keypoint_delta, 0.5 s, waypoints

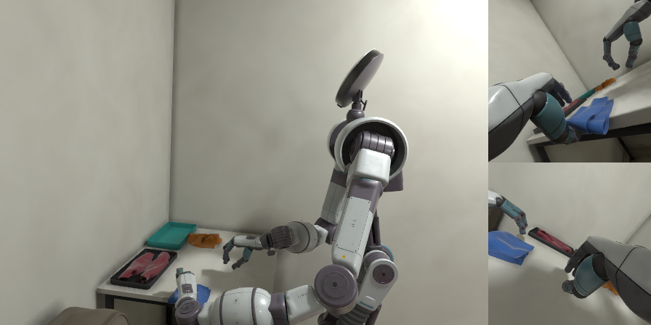R -19 631 1345, -45 88 14, -84 -47 28, 20, tips 21 38 154, 30 78 155, 6 78 154. L -186 673 1163, -26 62 74, 22 78 -59, 66, tips 21 -15 153, 30 -101 155, 5 -103 155. Base. Camera 704, 1 14 99, 100 -6 0

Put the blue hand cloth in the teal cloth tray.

R500500500496498501504502499t500500500i500500500m500500500 L500488501498490507503507493t500494500i500506500m500507500 B500500500
